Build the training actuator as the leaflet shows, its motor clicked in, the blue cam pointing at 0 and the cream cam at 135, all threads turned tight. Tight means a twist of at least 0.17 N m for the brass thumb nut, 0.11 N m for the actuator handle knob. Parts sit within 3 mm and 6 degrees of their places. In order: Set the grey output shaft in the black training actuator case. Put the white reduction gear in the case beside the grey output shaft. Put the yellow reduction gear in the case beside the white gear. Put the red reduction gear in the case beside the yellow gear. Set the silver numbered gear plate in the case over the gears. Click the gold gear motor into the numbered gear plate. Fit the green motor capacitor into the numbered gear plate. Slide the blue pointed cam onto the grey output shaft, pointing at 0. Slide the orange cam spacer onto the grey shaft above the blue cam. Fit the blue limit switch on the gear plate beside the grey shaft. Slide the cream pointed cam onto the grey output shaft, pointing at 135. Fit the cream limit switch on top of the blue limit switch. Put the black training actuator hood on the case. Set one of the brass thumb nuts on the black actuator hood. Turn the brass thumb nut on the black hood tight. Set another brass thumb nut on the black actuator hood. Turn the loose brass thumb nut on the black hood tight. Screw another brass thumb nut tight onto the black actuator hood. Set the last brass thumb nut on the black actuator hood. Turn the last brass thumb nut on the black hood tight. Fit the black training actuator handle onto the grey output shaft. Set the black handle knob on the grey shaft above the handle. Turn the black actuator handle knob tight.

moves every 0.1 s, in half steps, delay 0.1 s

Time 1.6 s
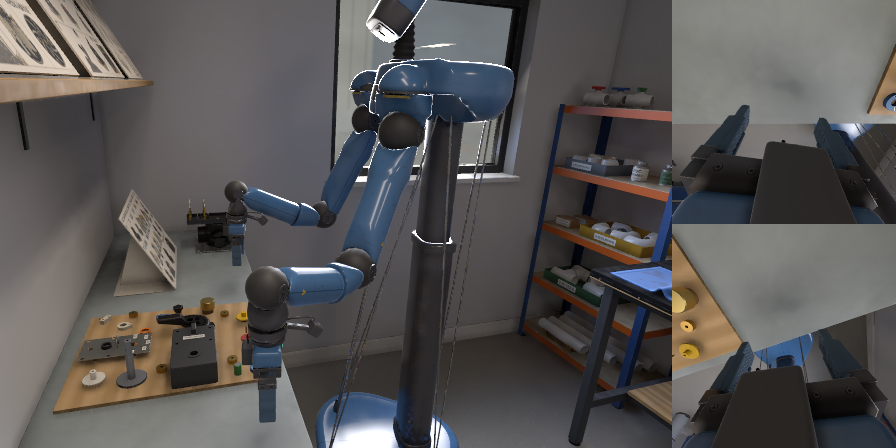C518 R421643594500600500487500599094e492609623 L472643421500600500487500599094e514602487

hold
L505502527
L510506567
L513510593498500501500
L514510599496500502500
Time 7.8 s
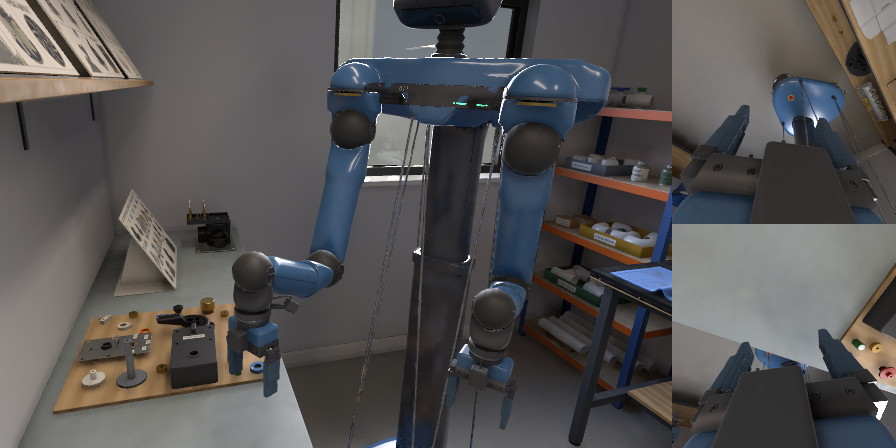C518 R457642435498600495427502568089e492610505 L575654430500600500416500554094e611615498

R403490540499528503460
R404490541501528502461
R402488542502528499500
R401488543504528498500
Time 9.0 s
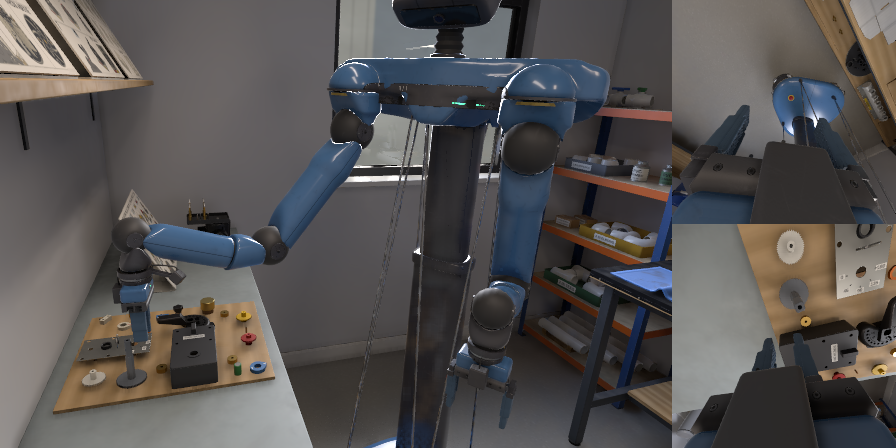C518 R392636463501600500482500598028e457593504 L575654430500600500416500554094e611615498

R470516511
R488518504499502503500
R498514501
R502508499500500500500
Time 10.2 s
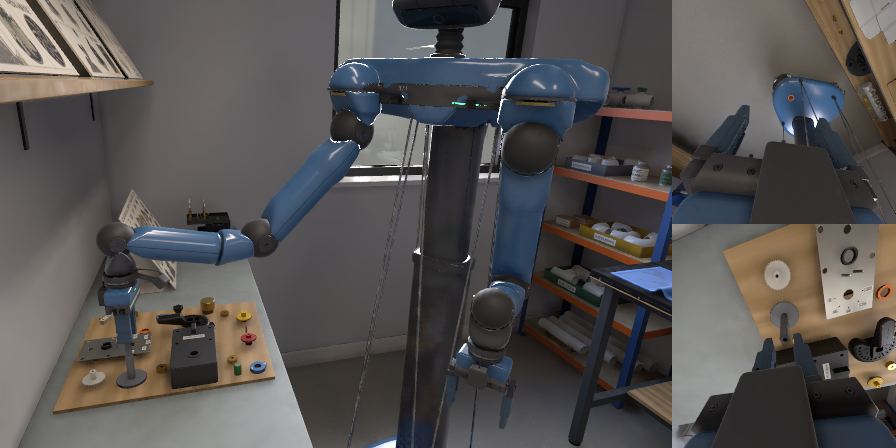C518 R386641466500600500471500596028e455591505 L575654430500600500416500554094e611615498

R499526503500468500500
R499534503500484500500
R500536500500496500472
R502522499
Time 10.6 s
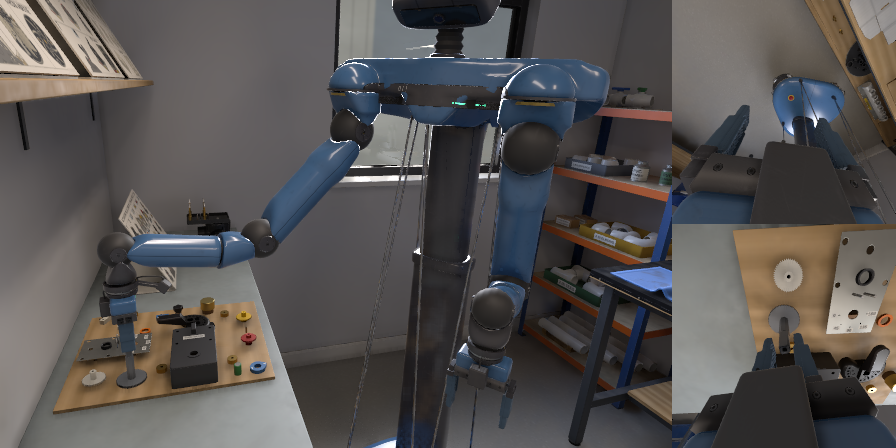C518 R386648466500600500457500590028e455592505 L575654430500600500416500554094e611615498

hold
hold
hold
hold
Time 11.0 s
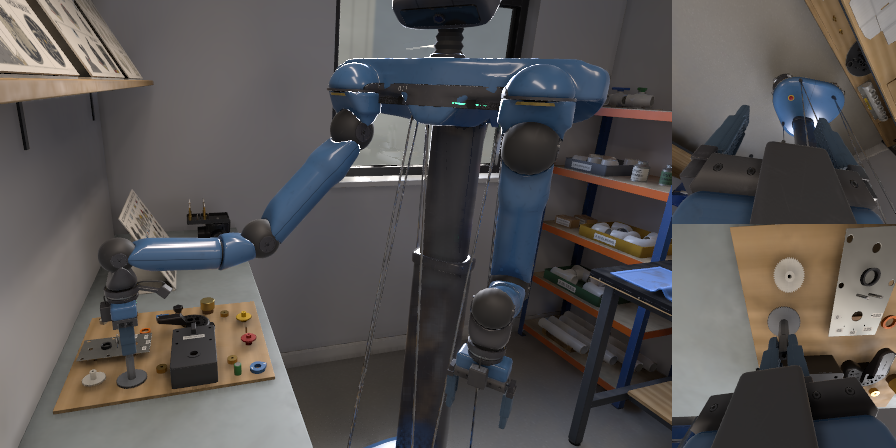C518 R386649466500600500457500590013e455592505 L575654430500600500416500554094e611615498

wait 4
R499498503
hold
hold
hold
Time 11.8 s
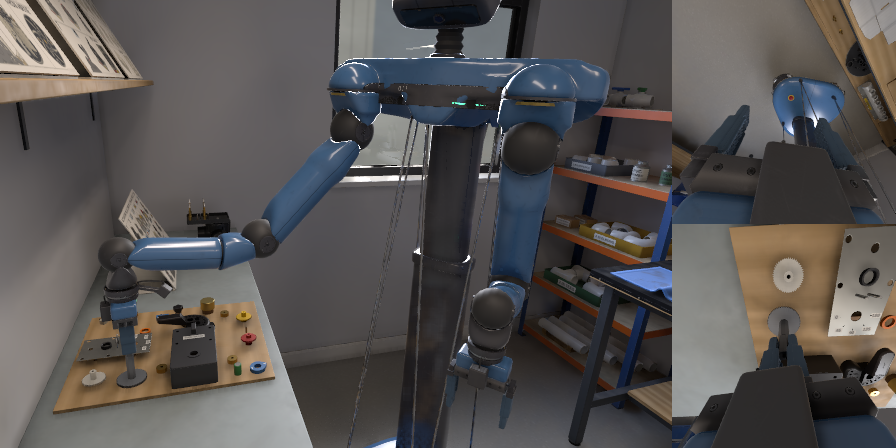C518 R386649466500600500457500590013e455592506 L575654430500600500416500554094e611615498

R500478500
R500456504
R495440530501498502500
R490436559502496504500
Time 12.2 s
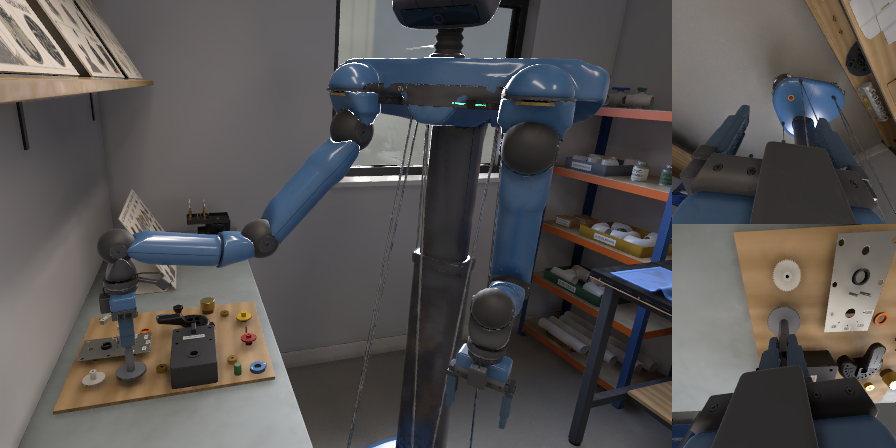C518 R385640468499600500456500590013e455592507 L575654430500600500416500554094e611615498

R486448582502496504500
R484460594502496504500
R483466601503496505500
R481468601503496510500
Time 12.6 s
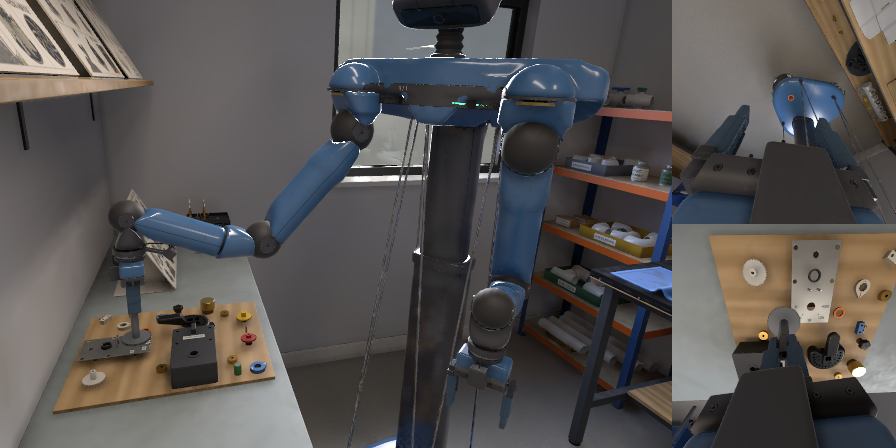C518 R382630489496600501454497589013e456596516 L575654430500600500416500554094e611615498

R480468599502496512500
R480466599501496515500
R481466601502496517500
R481466601504496516500
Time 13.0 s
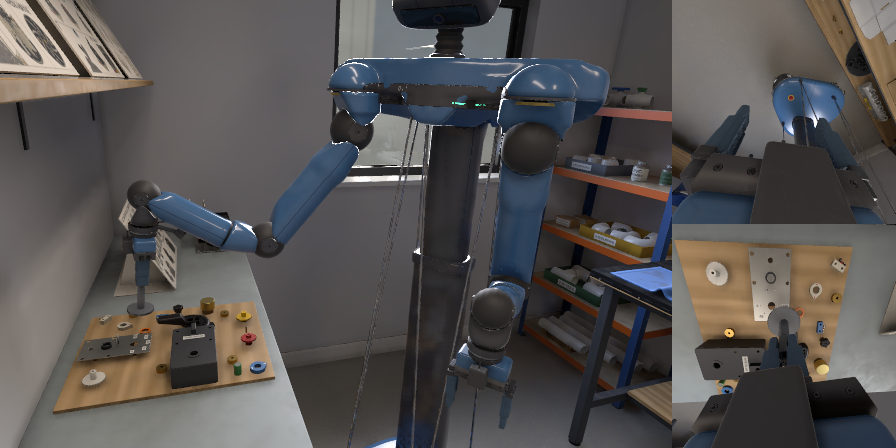C518 R378623511484599502451491587013e457600525 L575654430500600500416500554094e611615498

R481466601505494513500
R482466600506496511500
R482466600506496508500
R481466601506496508500
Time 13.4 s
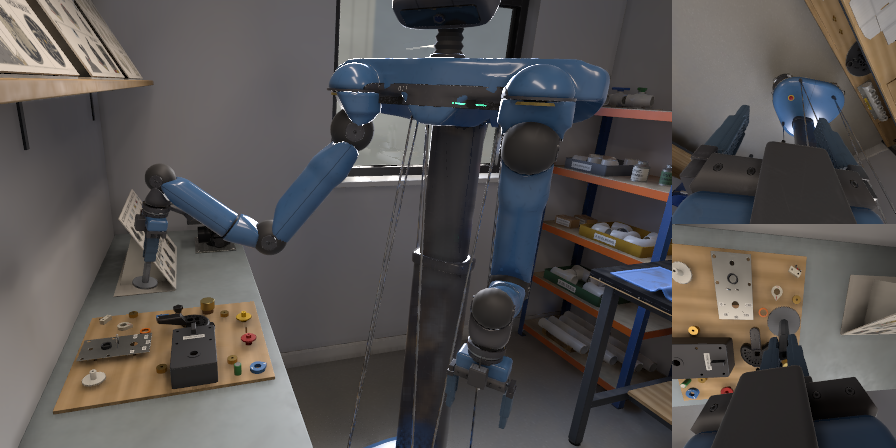C518 R374616533476597505449484585013e456600534 L575654430500600500416500554094e611615498

R482466600506496508500
R484466599507496505500
R482466600506496503500
R482466600505496502500
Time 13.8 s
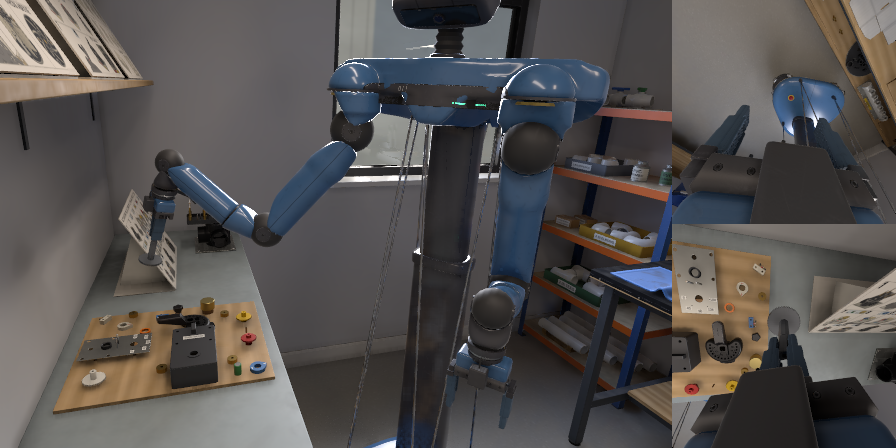C518 R370608555472596508447478582013e453597543 L575654430500600500416500554094e611615498

R485466601504496500500
R485466601505496497500
R485466601504496495500
R486466598502496495500
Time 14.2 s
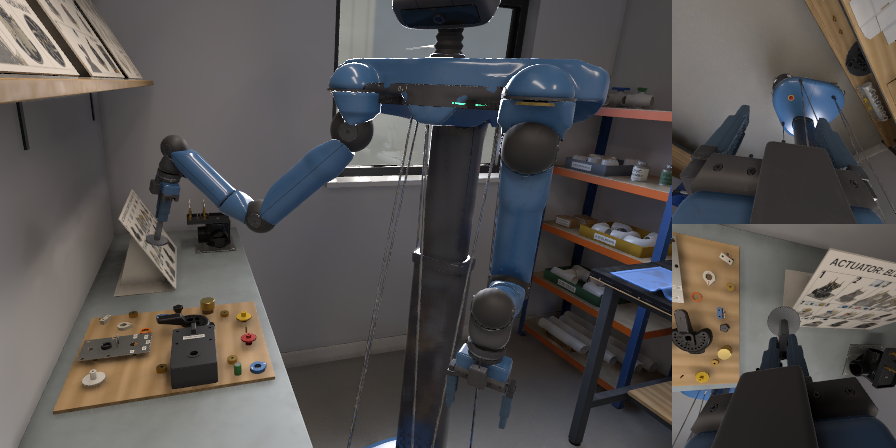C518 R366601578474596510444476579013e446589554 L575654430500600500416500554094e611615498

R486466598501496493500
R488468592500496491500
R493480556499498494500
R499494516
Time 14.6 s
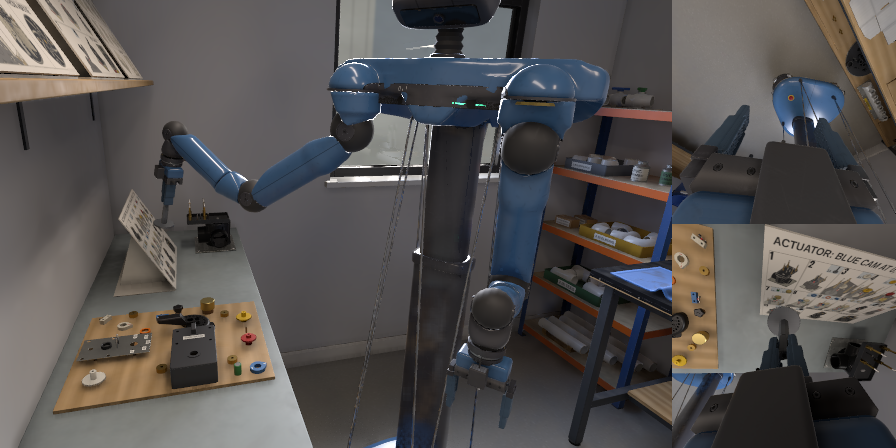C518 R364595596479597508441480578013e440578565 L575654430500600500416500554094e611614498

hold
R500498496
B500499499
B499496496
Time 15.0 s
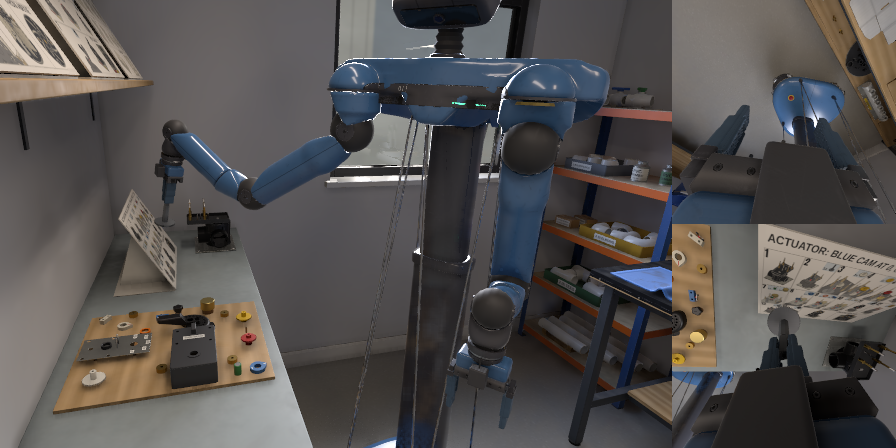C518 R364595596479597509441480578013e440578565 L575654430500600500416500554094e611615498

B497490490
B494483483
B492477477
B490472471
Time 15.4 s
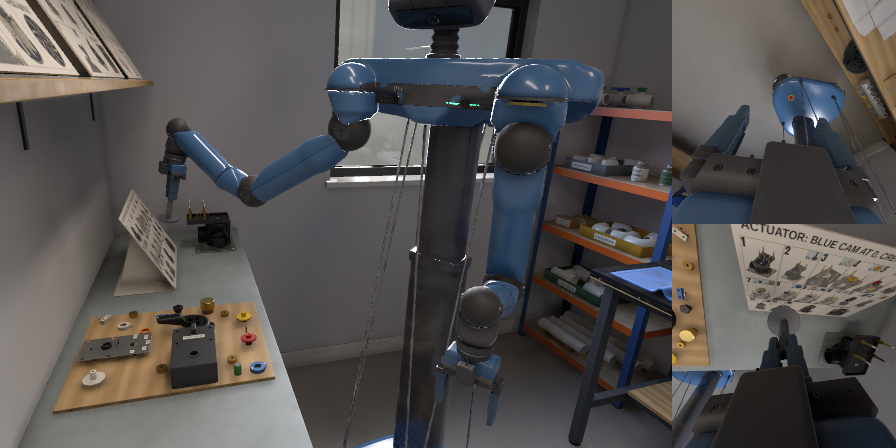C518 R364594611479597510445480581013e438578576 L566654434500600500419500558094e605615502

B489468466
B488465463
B487462461
B486462460
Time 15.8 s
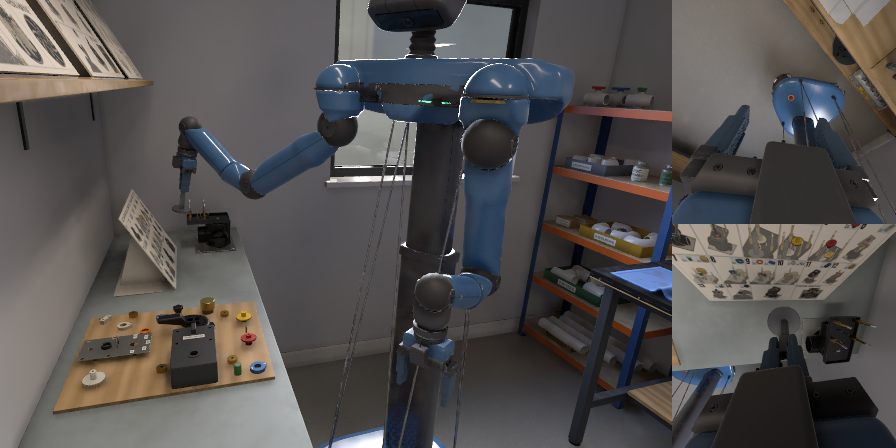C518 R364595647481597512454480587013e435578604 L546654449500600500426500567094e593615510

B487462460
B487464461
B488466464
B490470468
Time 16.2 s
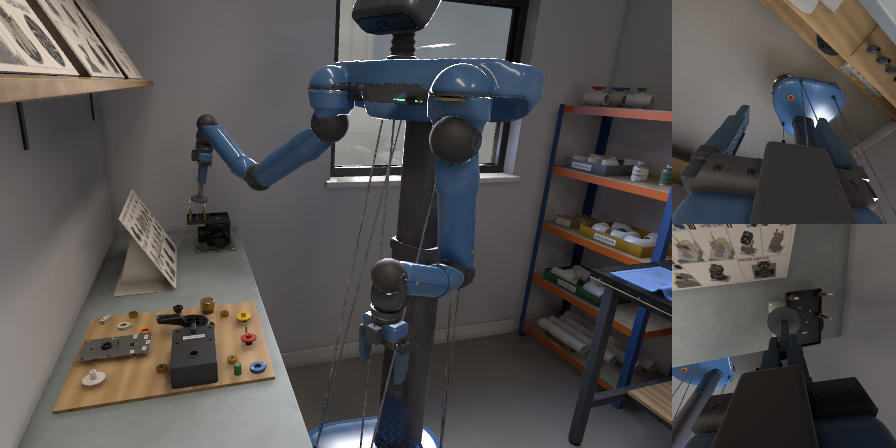C518 R370596685482597514465480592013e435578633 L526653466500600499434501575094e581615521

B492475474
B493481480
B495487486
B498494492
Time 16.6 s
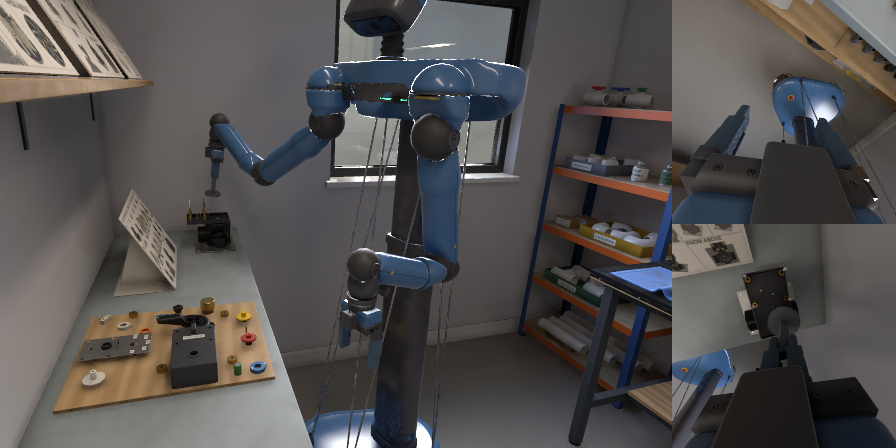C518 R375596705483597515471480594013e437578649 L517653477500600499439501579094e575615528

hold
hold
R502496495
hold
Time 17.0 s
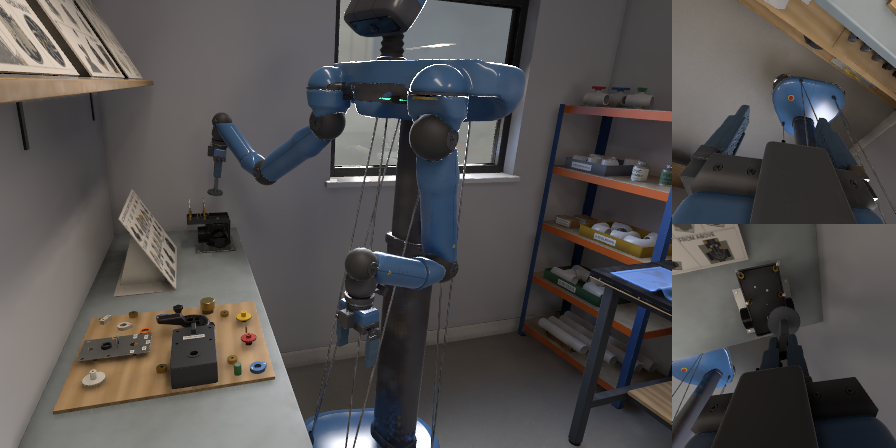C518 R376595705483597516471480594013e437578649 L517654476500600500440500580094e574615528

hold
R500506504499500498500
R500532500494500492500
R500558496485500485500
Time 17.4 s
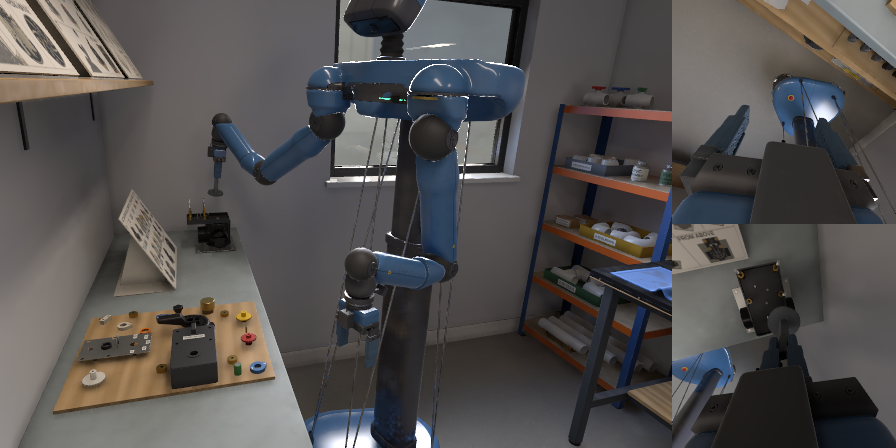C518 R376598705486598513471483594013e437578650 L517654477500600500440500580094e574615528

R499564494484498483500
R498556496488498486500
R499544498490500489500
R502532499491500491500
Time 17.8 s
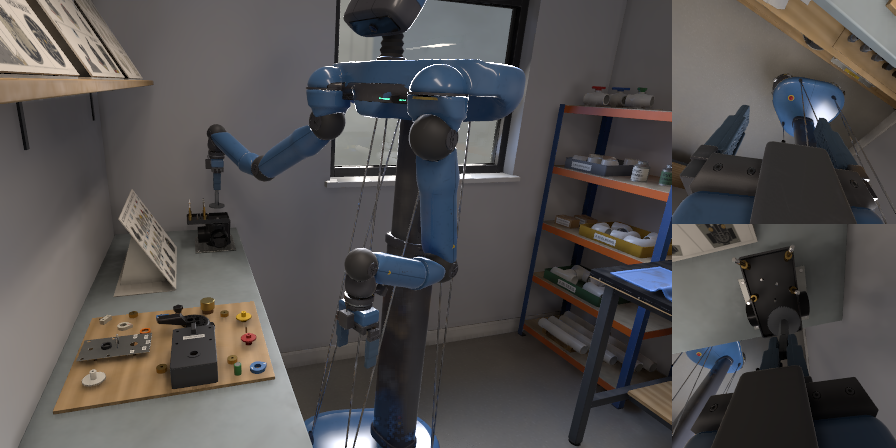C518 R376611704497600503469496595013e435574651 L516654476500600500440500580094e574615528

R503520501495500494500
R502510499498500496500
R501506497
hold
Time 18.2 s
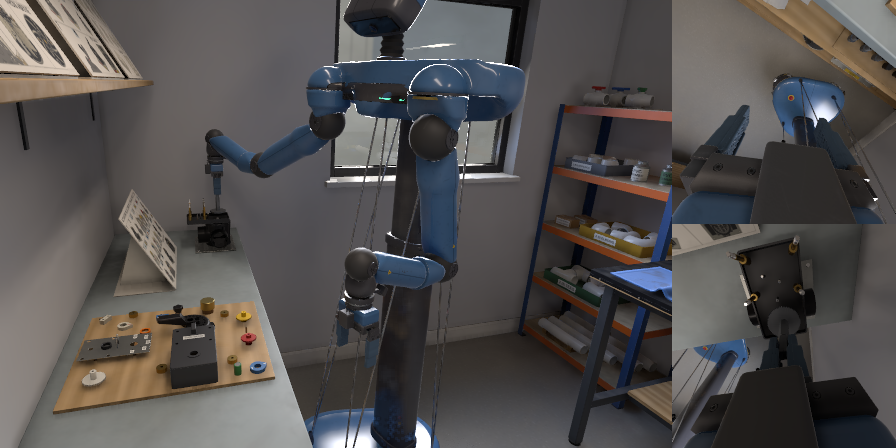C518 R376614704500600500469500595013e434572652 L517654476500600500440500580094e574615528

R500498500
hold
hold
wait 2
R501500497
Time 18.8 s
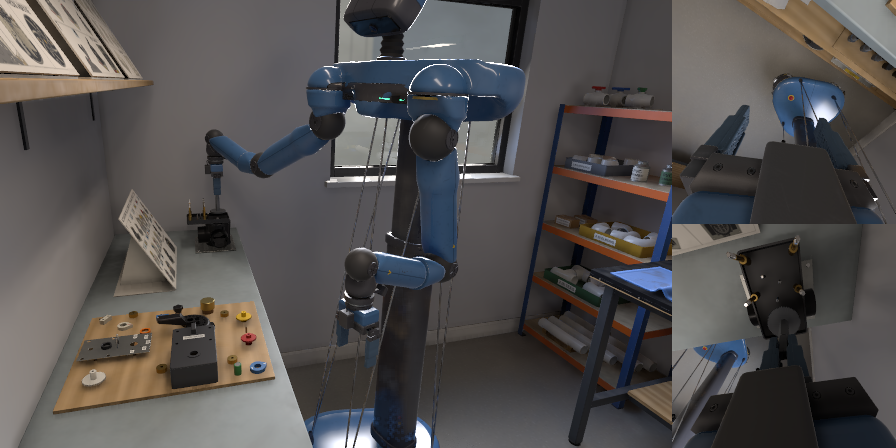C518 R376614704500600500469500595013e434572652 L517654476500600500440500580094e574615528

hold
hold
hold
R500516500
R499532498
